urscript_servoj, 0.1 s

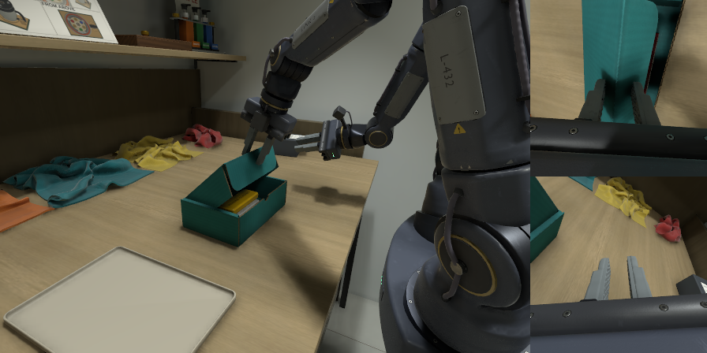R joints -60 36 -68 143 -10 -53 -21, 477 -201 146, 95 2 -31, 21 -78 59, 20. L joints -42 31 -13 93 -28 51 -44, 503 23 165, 36 1 -93, -93 -2 -36, 31. Torso joints 452. Base. Camera 173 576 363, 44 -82 -36, -87 -49 4
servoj([-1.0533, 0.6226, -1.1947, 2.5006, -0.1755, -0.9305, -0.3734]) # right
rq_move(208) # right
servoj([-0.7357, 0.5404, -0.2206, 1.6306, -0.4953, 0.8921, -0.7656]) # left
rq_move(183) # left
set_torso([0.452])
set_base([0.000, 0.000, 0.0000])

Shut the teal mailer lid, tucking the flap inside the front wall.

servoj([-1.0647, 0.6151, -1.2146, 2.4951, -0.1857, -0.9066, -0.3952]) # right
servoj([-0.8016, 0.5166, -0.2721, 1.7420, -0.5976, 0.7689, -0.6460]) # left
rq_move(190) # left
set_base([0.000, 0.000, -0.0002])
